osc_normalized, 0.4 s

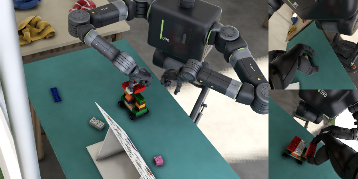R 321 -36 172, 0 0 -100, -91 41 0, 58, tips 15 11 125, 24 84 125, 7 84 125, -10 43 56, -22 42 50. L 221 83 152, 0 0 -100, 41 91 0, 44, tips 15 -17 124, 23 -76 126, 7 -77 125, -10 -40 66, -21 -40 59. Base. Camera 1445 511 1341, -65 -33 -69, -52 85 8

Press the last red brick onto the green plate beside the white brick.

[-0.009, -0.009, -0.001, 0.000, 0.000, 0.000, 0.09, 0.000, 0.000, 0.000, 0.000, 0.000, 0.000, 0.000, 0.000, 0.000, 0.000, 0.000, 0.000, 0.000, 0.000, 0.000, 0.000, 0.000, 0.000, 0.000, 0.000, 0.000, 0.09, 0.000, 0.000, 0.000, 0.000, 0.000, 0.000, 0.000, 0.000, 0.000, 0.000, 0.000, 0.000, 0.000, 0.000, 0.000, 0.000, 0.000, 0.000]
